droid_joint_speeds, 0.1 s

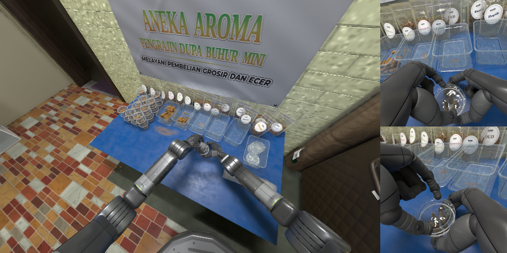R joints 58 13 -59 58 -160 13 -106, 651 20 311, 8 69 -72, 99 -12 0, 44, tips 15 15 124, 24 75 125, 6 73 125, -10 42 56, -22 42 51. L joints 51 12 -37 76 21 -45 41, 651 30 361, 0 -43 -91, -100 0 0, 32, tips 16 -14 124, 16 -77 125, 6 -45 62, -10 -43 56, -22 -41 51. Torso joints 21. Camera 323 14 1027, 57 13 -81, 13 -99 -7

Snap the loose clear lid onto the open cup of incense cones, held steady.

[0.00, 0.00, 0.00, 0.00, 0.00, 0.00, 0.00, 0.70, 0.000, 0.000, 0.000, 0.000, 0.000, 0.000, 0.000, 0.000, 0.000, 0.000, 0.000, 0.000, 0.000, 0.000, 0.000, 0.01, -0.02, -0.01, -0.14, 0.02, 0.12, -0.04, 0.83, 0.000, 0.000, 0.000, 0.000, 0.000, 0.000, 0.000, 0.000, 0.000, 0.000, 0.000, 0.000, 0.000, 0.000, 0.000, 0.000]
